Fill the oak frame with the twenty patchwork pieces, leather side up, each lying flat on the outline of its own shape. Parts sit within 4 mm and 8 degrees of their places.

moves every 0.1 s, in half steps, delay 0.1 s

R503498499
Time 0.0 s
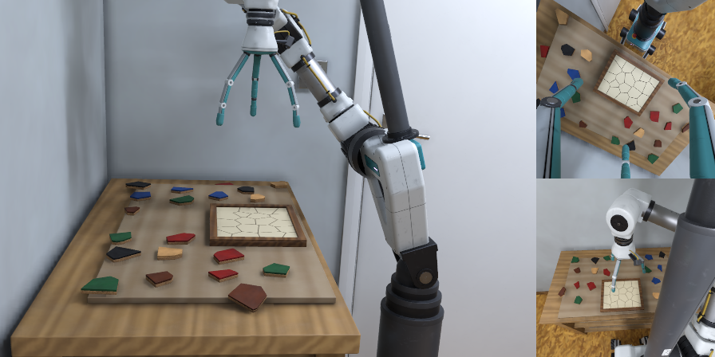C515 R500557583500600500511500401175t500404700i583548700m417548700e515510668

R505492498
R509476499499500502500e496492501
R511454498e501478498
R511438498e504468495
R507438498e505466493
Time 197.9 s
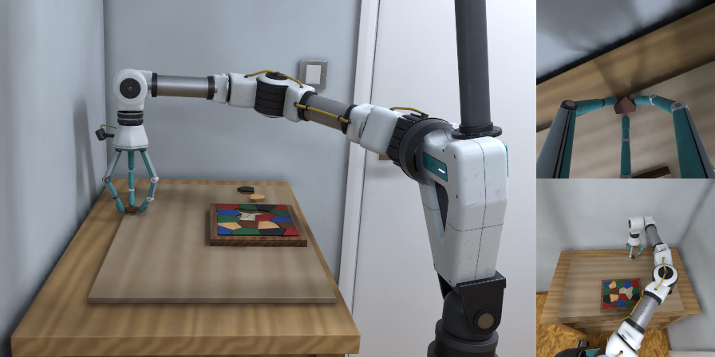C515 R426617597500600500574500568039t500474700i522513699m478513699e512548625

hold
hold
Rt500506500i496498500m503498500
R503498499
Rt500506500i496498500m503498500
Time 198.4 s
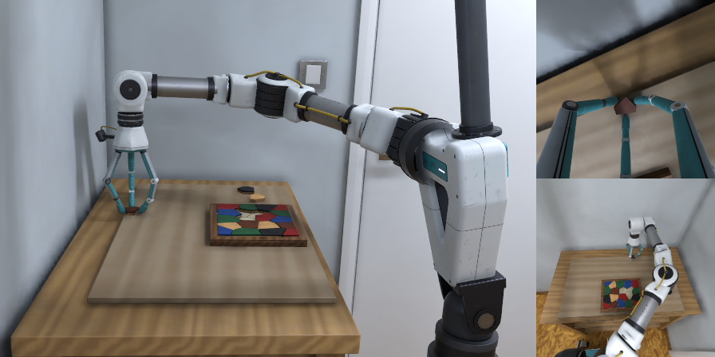C515 R426618597500600500574500568034t500478700i520512699m479512699e512548625

Rt500506500i496497500m503498500
Rt500506500i496497500m503498500
Rt500502499i499499499m501499499
Rt500504498i495497498m506496498
hold
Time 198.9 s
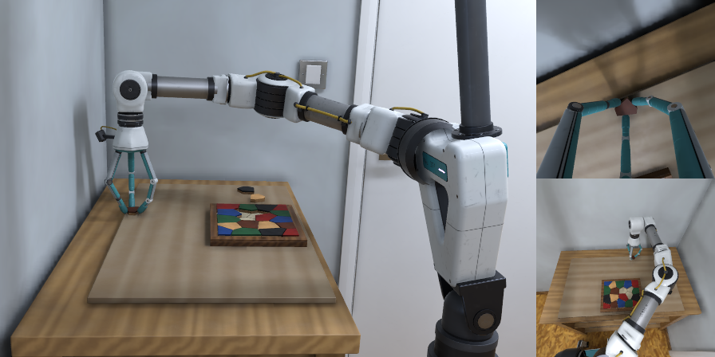C515 R426618597500600500574500568028t500483700i518511700m481512700e512548625

R503486497t500505499i494497499
R503464497
R511444498500510500500
R529436497500526500500e514470509
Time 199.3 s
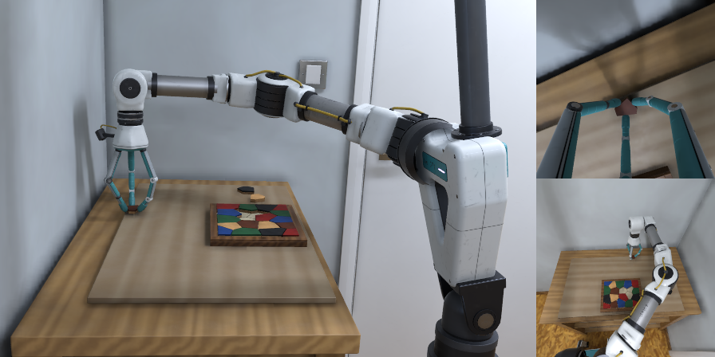C515 R426616597500600500574500568027t500483700i517511700m481511699e512547625

R552444497500548500500
R574460494500570500500
R589478493500586500500
R597490494500594500500
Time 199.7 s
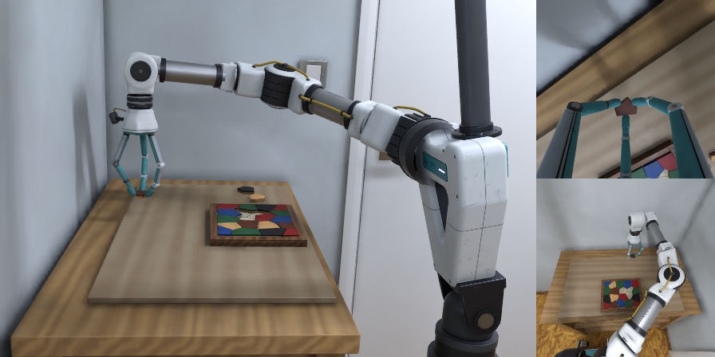C515 R433606596500600500588500547027t500483700i517511700m481511699e517542630

R600496493501596498500
R600496493499596497500
R598498492499596497500
R598498492498596499500
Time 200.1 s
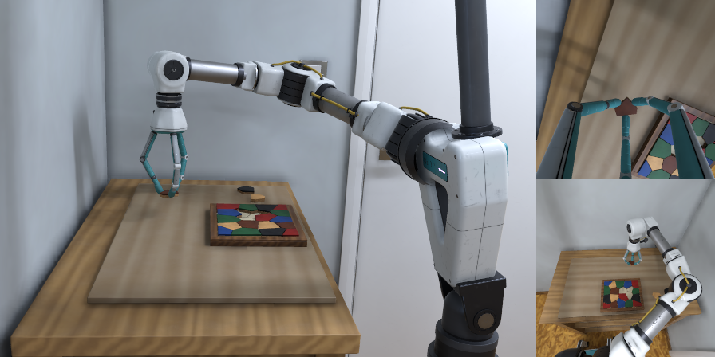C515 R451605596499600500600501490027t500483700i517511700m481511699e527542641

R598496492501596498500e557506543
R598496492501596498500e553506537
R596496491501596498500e553506536
R596498491499596497500
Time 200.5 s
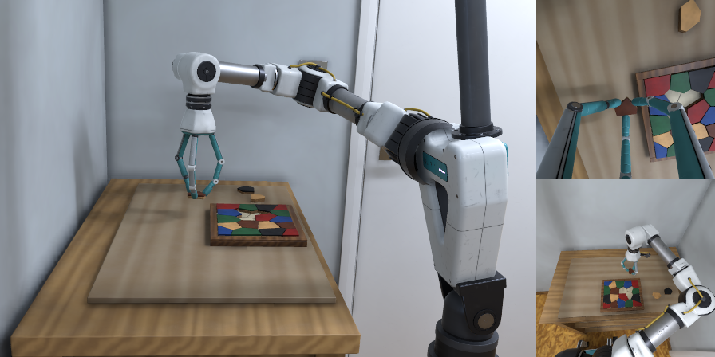C515 R468605595499600500577501436027t500483700i517511700m481511699e538544649

R597498494499596497500
R597498494499596497500
R589504493501586498500
R572512493501570498500
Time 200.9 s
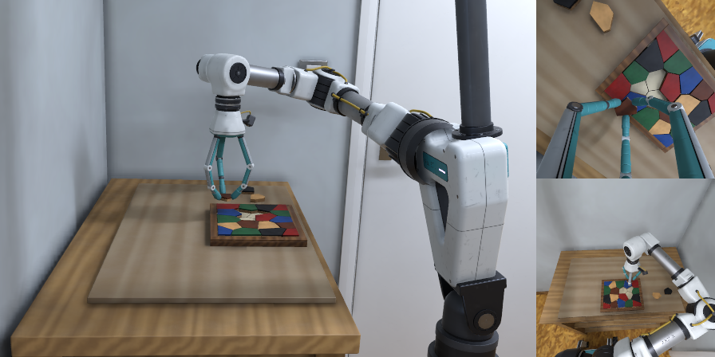C515 R485605594499600500528500404027t500483700i517511700m481511699e547547656

R549522494500548500500
R527528497498526499500
R511524498
hold
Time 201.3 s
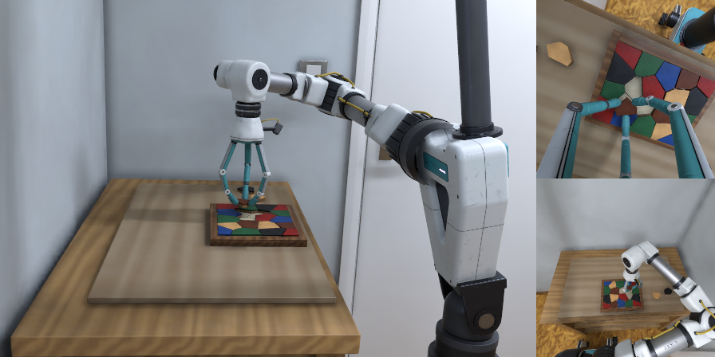C515 R495609593499600500494500400027t500483700i517511700m481511699e553550659

hold
Rt500504499i494497498m506497499
hold
hold
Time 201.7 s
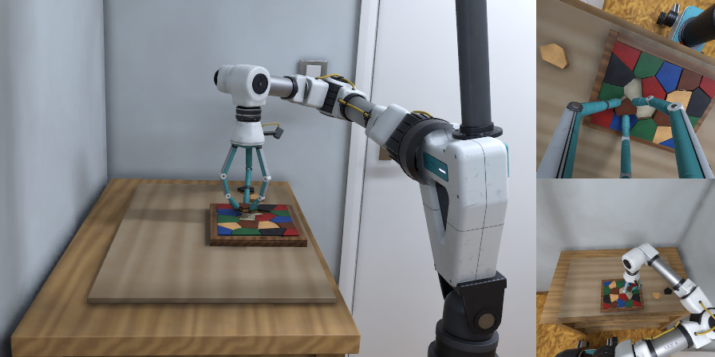C515 R495611593500600500493500400027t500483700i517511700m481511699e553551659

hold
R501498498
hold
hold
R501498498
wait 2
R501500503502498501500
R501500504502496501500
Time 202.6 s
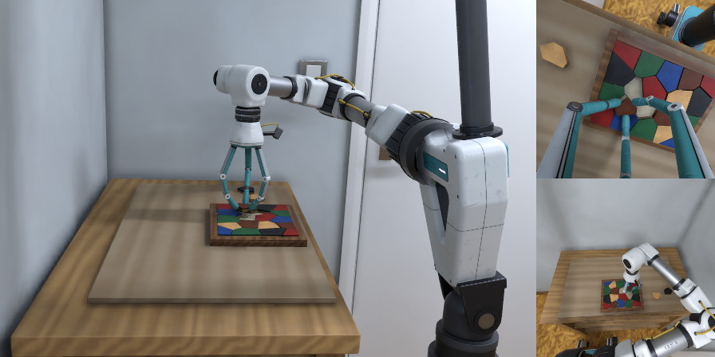C515 R495611593500600500493500400027t500483700i517511699m481511700e553551659

R501502504
R502502501
R503504499
R503504497
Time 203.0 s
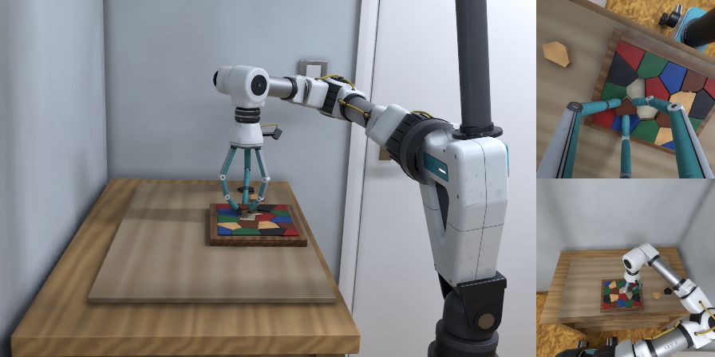C515 R495612594500600500495500400027t500483700i517511699m481511700e553552659

hold
hold
R503498499
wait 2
Rt500502499i497499499m503498499
Rt500499500i499500500m500499500
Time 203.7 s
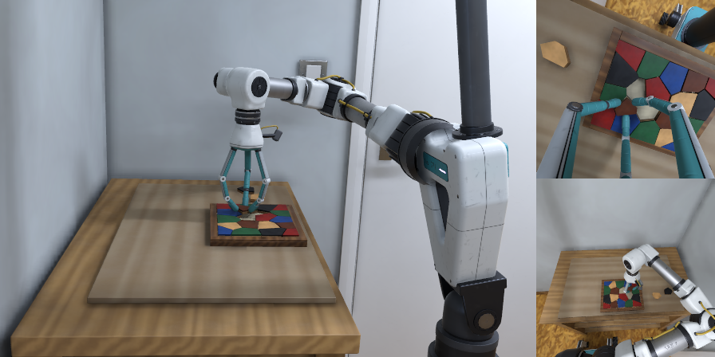C515 R495613594500600500495500400027t500483700i517511699m481511700e554552659

Ri501500500m499500500
Rt500499500i501501500m498501500
Rt500498500i502501500m498502500
Rt500497500i502502500m497502500
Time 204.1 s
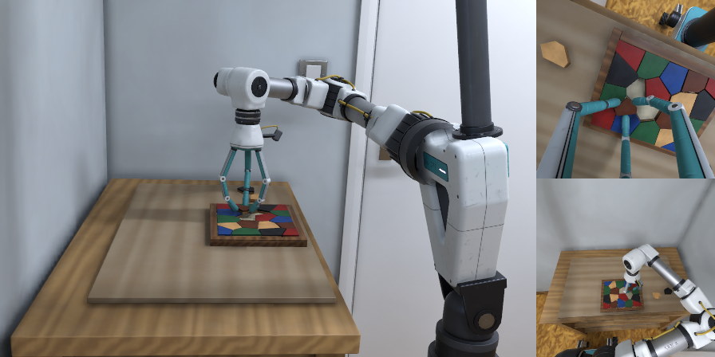C515 R495613594500600500495500400029t500482700i518511700m480512699e554552659

Rt500494500i503501500m495503500
Rm495502500
Rm496502500
hold
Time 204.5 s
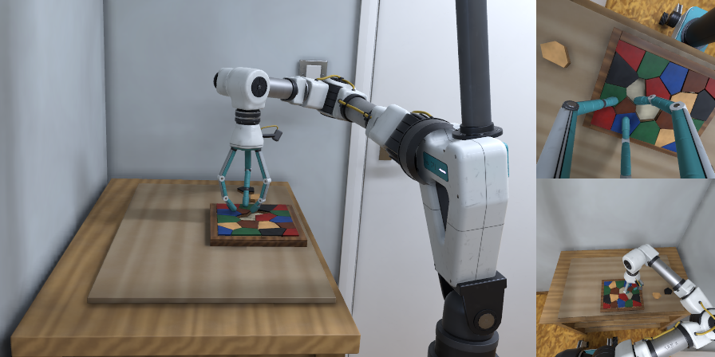C515 R495613594500600500495500400039t500476700i521513700m476514699e554552659

hold
hold
R503490499t500495500i504502500m496502500
R503482497500498500500
R504476495497482501500t500497500m499501500
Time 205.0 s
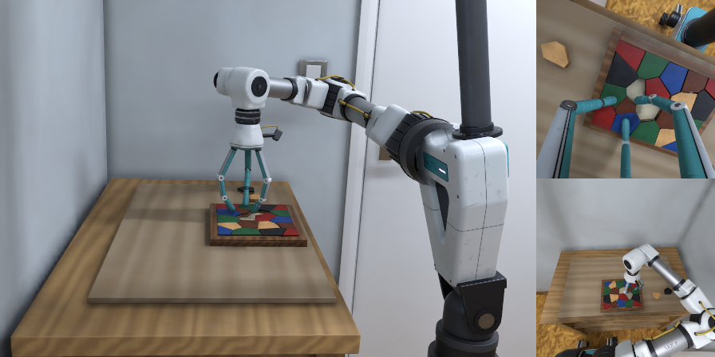C515 R495612594500600500495500400046t500472700i524514700m472516699e554552659

R505476491495464502500m502499500
R511484487492438504500m504498500e516502503
R514492484492420506500
R515496482491408507500
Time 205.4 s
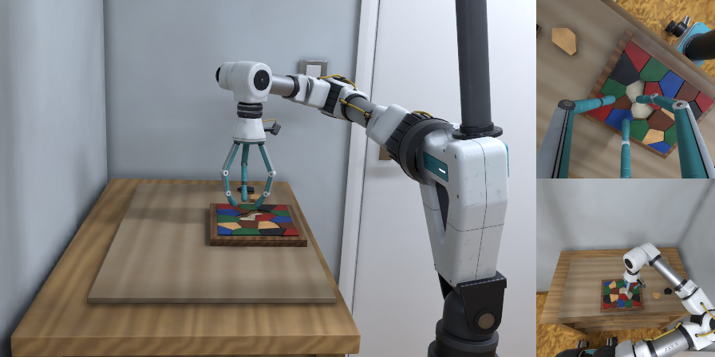C515 R496609592499600497521497402047t500471700i525515700m473515699e554552660

R515498482492404510500
R515498482492402512500
R515498480493402514500
R517498481493402514500
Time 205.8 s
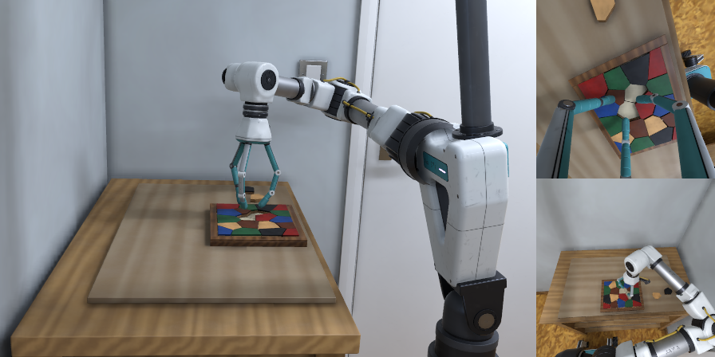C515 R498609589496599490572496431046t500471700i525515700m474515699e557554661

R515496480494402517500
R515498480494402517500
R515498482493406519500
R512502485494420517500
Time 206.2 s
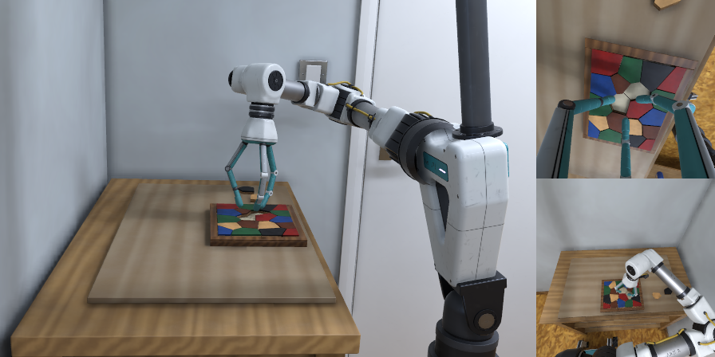C515 R500609585494598484599503485046t500471700i525515700m474515699e561556662

R511506487497440514500
R507514492499464508500
R504520495
R503518499
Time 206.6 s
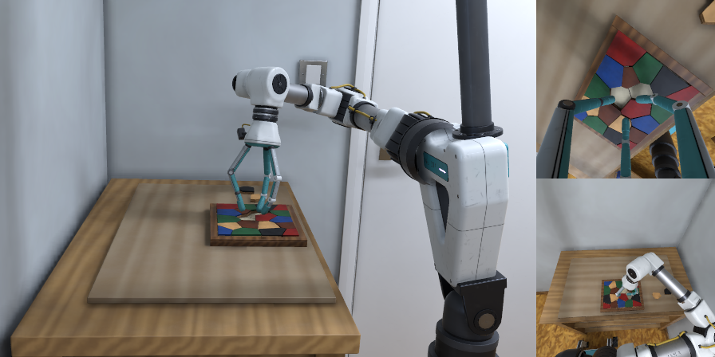C515 R502611583493598479598511519046t500471700i525515700m474515699e563558663

R503512499
R504506495
R505502491
R508500490
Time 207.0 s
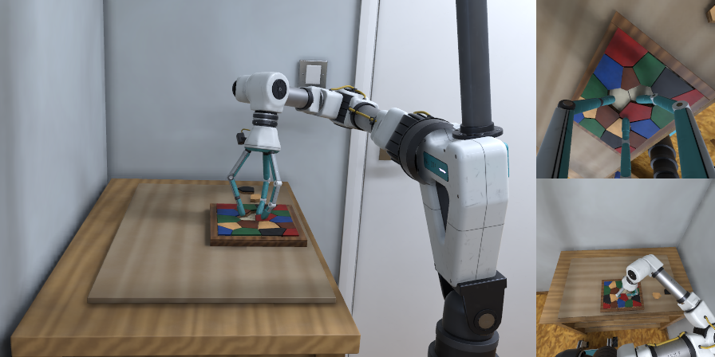C515 R502613583493598479597511520046t500471700i525515700m474515699e564559663

R508498488
hold
R504496495
R501494498
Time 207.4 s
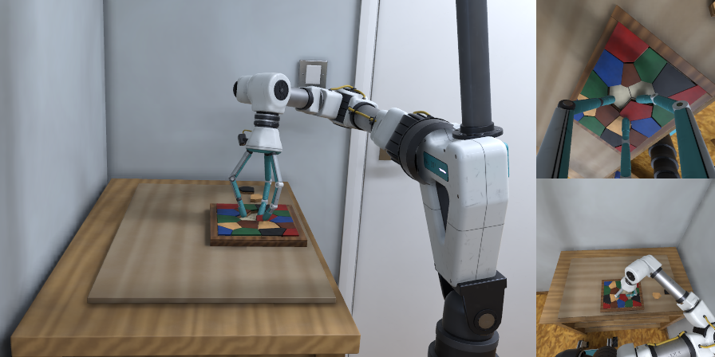C515 R503613582493598479597511520046t500471700i526515700m474515699e563559663

R500492500
R499484502
R501476503
R502478501
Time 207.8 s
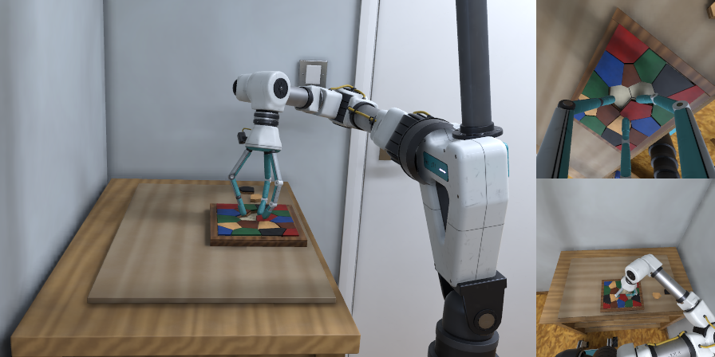C515 R502612582494598479597511520046t500471700i526515700m474515699e563559663

hold
hold
hold
R501478498t500499500i501501500m499500500
R502462501
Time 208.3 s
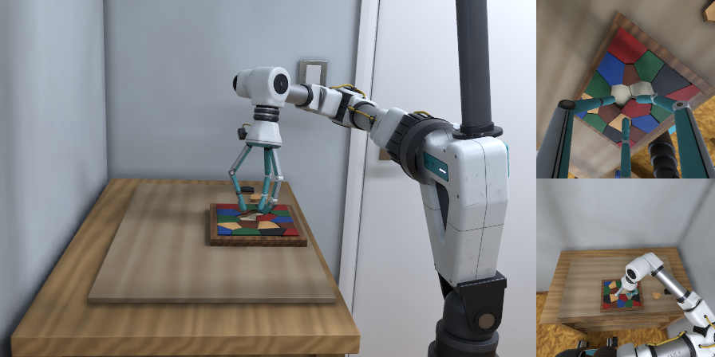C515 R502610582493598479597511520046t500471700i526515700m474515699e563558663

R501466522503504499500
R501484551505510498500
R501496589508518494500
R501500619513524492500
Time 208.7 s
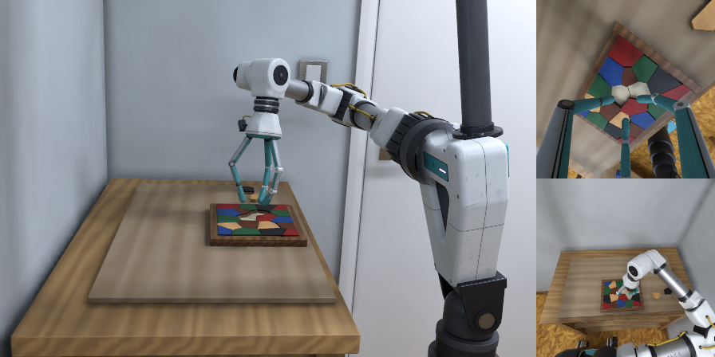C515 R502605586494598481598510518048t500470700i527516700m474515699e564558663

R501498636516526491500
R502498640518528491500
R502496640518528491500
R501500636517528493500
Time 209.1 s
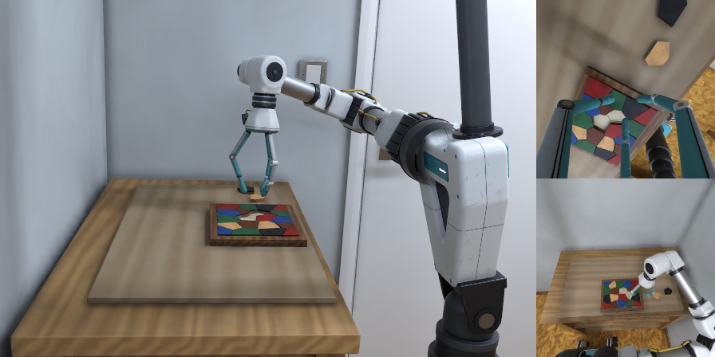C515 R502606610496599489600504503048t500470700i527516700m474515699e573563666

R500516614515524495500
R501534587512518496500e529520502
R501540551e522518499
R501536522e515512499
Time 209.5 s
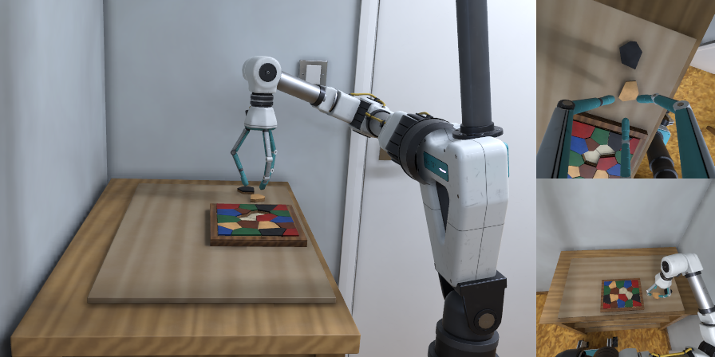C515 R502608632499600498599500488048t500470700i527516700m474515699e579566667

R501520503e509506499
Re505504498
R503500497502500501500
hold
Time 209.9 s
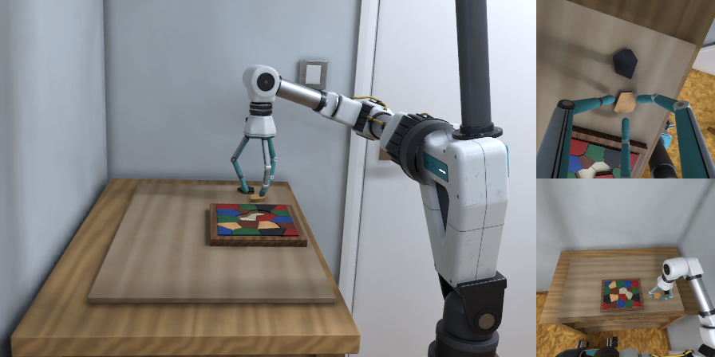C515 R502614635500600499599500486048t500470700i527516700m474515699e581567667

hold
R505500498
R505504498
R505512498
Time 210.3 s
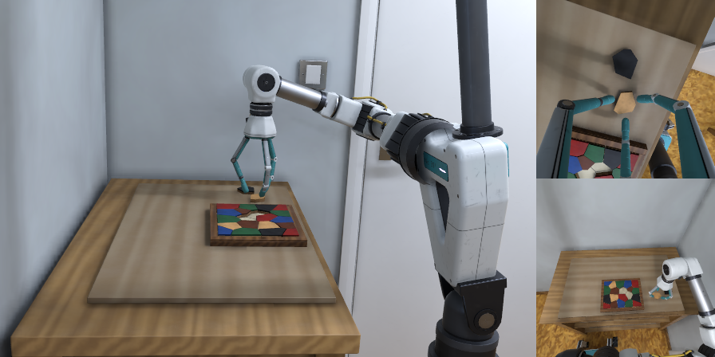C515 R502614635500600500599500486048t500470700i527516700m474515699e581568667

R503516497
R503516497
R503510499
R503504499
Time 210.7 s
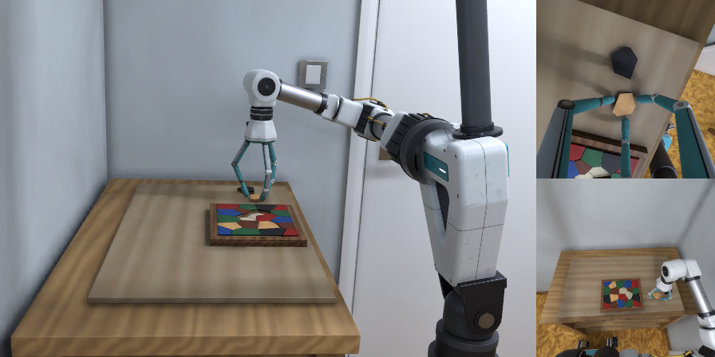C515 R503617635500600500599500486048t500470700i527516700m474515699e582568667

R503500499500502500500
hold
hold
hold
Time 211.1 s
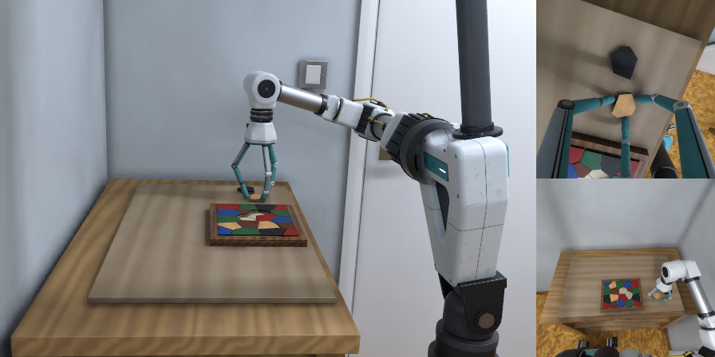C515 R503618635500600500599500486048t500470700i527516700m474515699e583568667

Rt500505500i495497500m504498500
hold
Rt500505500i495497500m504498500
Rt500505500i495497500m504498500
Rt500501500i495497500m504498500
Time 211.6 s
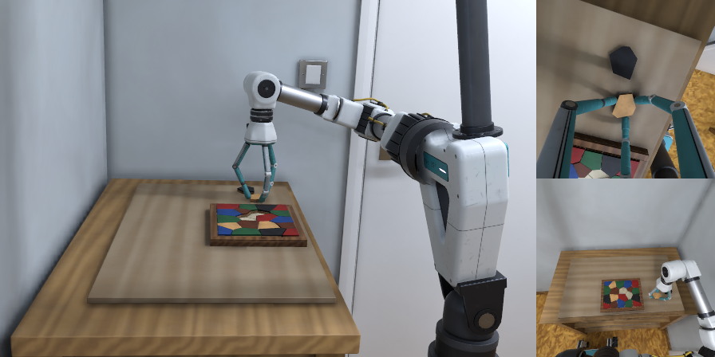C515 R503618635500600500599500485038t500475700i522513700m478513699e583568667

Rt500503499i496497498m503498499
Rt500505498i494496497m505497498
Ri495497498
R501486498
R501466498
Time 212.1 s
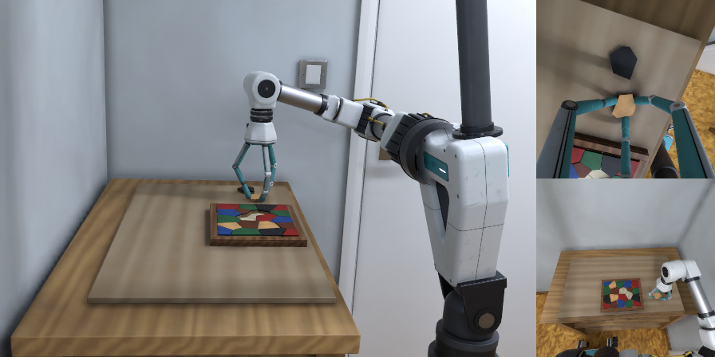C515 R503618635500600500599500485036t500476699i521512699m478512699e583568667

R501446490500490500500
R503438480500474500500
R502444463500452500500
R504460446500428500500
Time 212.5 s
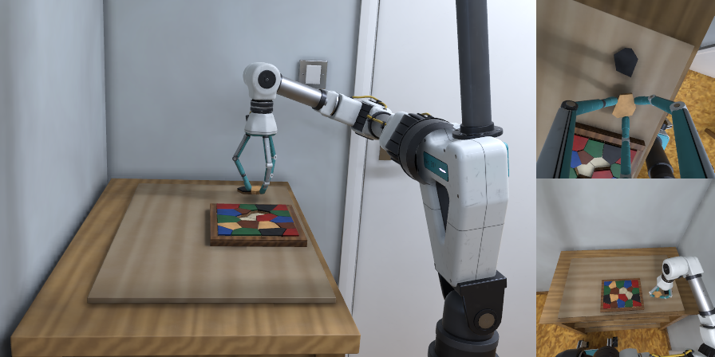C515 R503610634500600500600500492036t500476699i521513700m478513699e580567667

R504476434500412500500
R504490429500404500500
R504496429500404500500
R504498429500404500500
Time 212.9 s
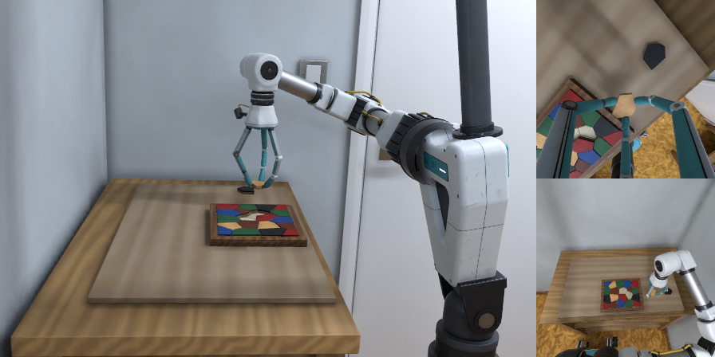C515 R503605624500600500592500540036t500476699i521513700m478513699e575563666

R504498429500402500500
R504498429498402499500
R504498429498402499500
R504496429498404499500e465480490
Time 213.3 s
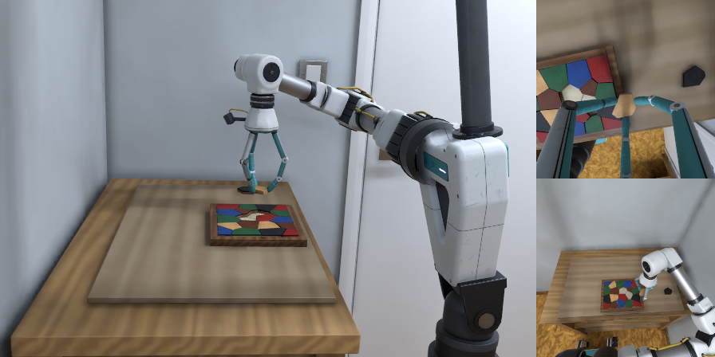C515 R503606611500600500552500585036t500476699i521513700m478513699e568560665

R504496429500404500500
R504496429499404502500
R503504436497412501500
R501514448498428499500
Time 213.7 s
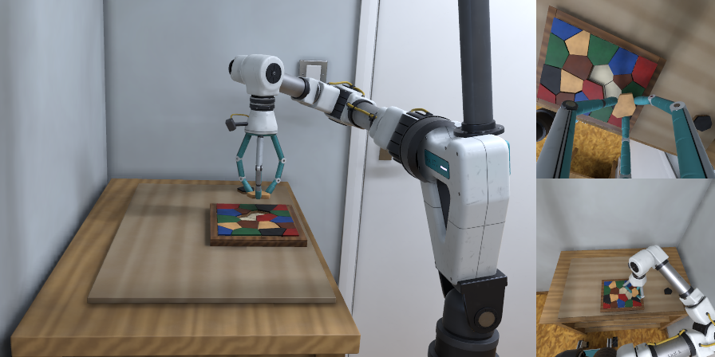C515 R503605599500600500495500600036t500476699i521513700m478513699e560557662

R502522465498452499500
R504528482500474500500
R503524492
hold
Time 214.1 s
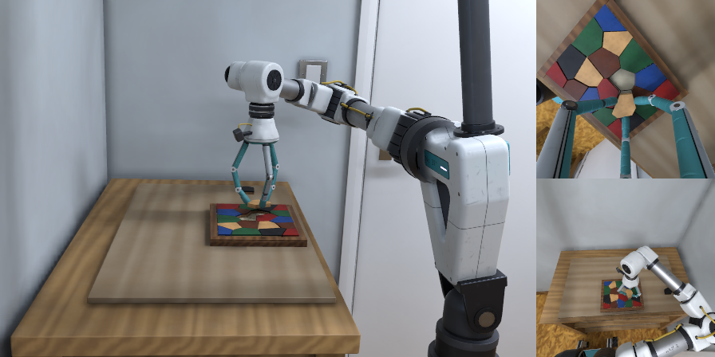C515 R503609592500600500460500592036t500476699i521513700m478513699e555556660

hold
R503498499
hold
hold
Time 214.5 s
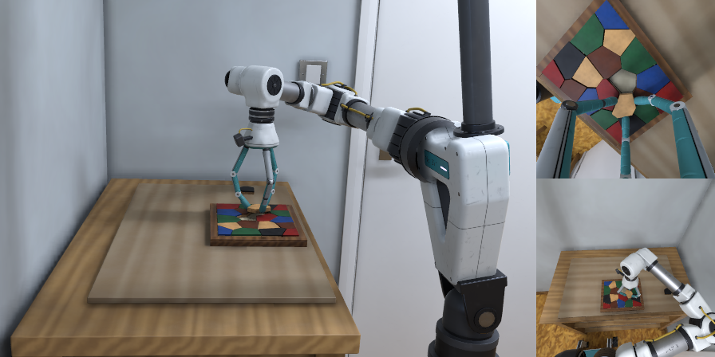C515 R503611592500600500460500591036t500476699i521513700m478513699e556557661

R503500499
R502504501
R502506501i495495499
hold
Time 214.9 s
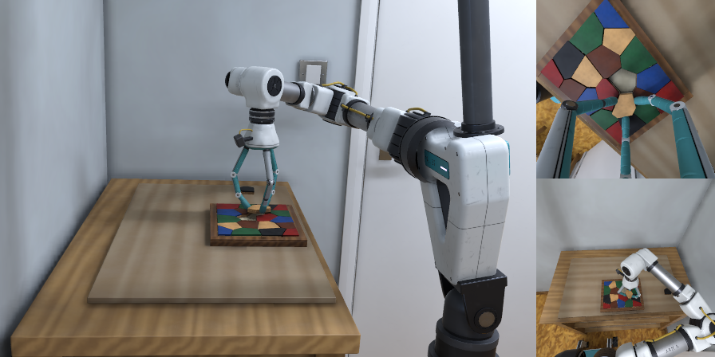C515 R503612592500600500460500592036t500476699i521513700m478513699e556557661

hold
hold
Rt500503499i496497498m503498499
Rt500501500i499499500m501499500
Rt500499500i501500500m499500500
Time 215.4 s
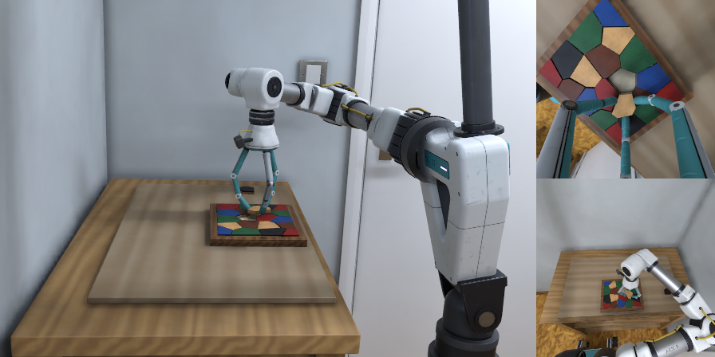C515 R503612592500600500460500592037t500475699i521512700m478513699e556557661

Rt500499500i501501500m499501500
Rt500498500i502501500m498501500
Rt500498500i502501500m498501500
Rt500495500i505503500m496502500
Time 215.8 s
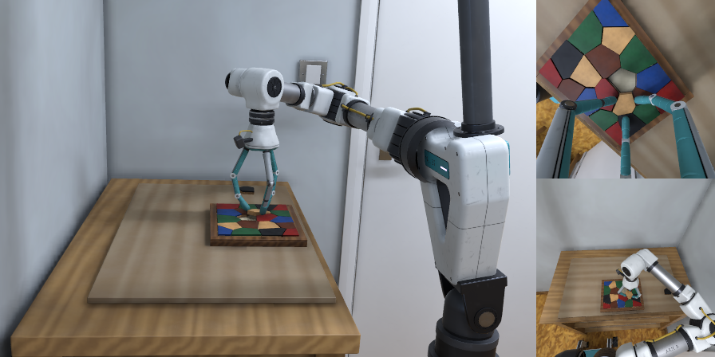C515 R503612592500600500460500592041t500473699i523513700m477514699e556557661

hold
hold
Rt500499500
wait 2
R501492498
R499484496502500501500
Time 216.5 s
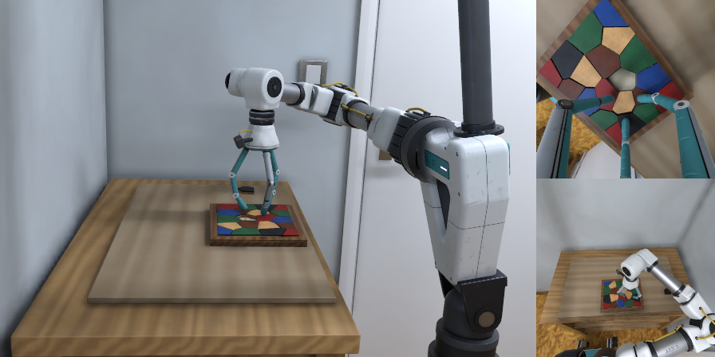C515 R503612592500600500460500592050t500469699i528516700m473516699e556557661

R488476492511500506500
R477476486522500510500
R468488482530500512500
R467500480531500513500
